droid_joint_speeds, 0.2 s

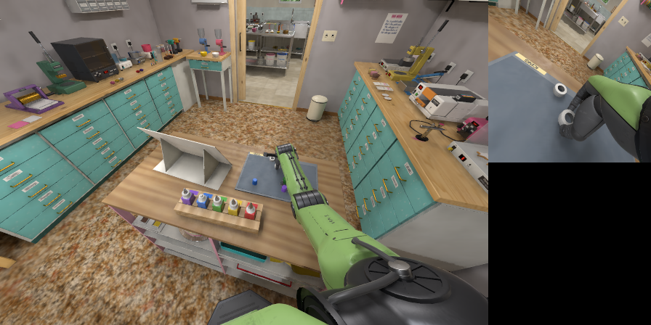R joints 40 19 47 -54 24, 671 -391 40, 0 0 -100, 85 -53 0, 15, tips 15 25 124, 15 67 125, 7 44 67, -10 41 58. Torso joints 793. Base. Head -17 46. Camera 128 -24 709, 66 -21 -72, -30 -95 0

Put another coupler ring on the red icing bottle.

[-0.29, 0.02, 1.03, -0.77, 0.15, 0.99, 0.000, 0.000, 0.000, 0.000, 0.000, 0.000, 0.000, 0.000, -0.008, 0.000, 0.003, -0.005, 0.000, 0.000, 0.000, 0.00, 0.00, 0.00]
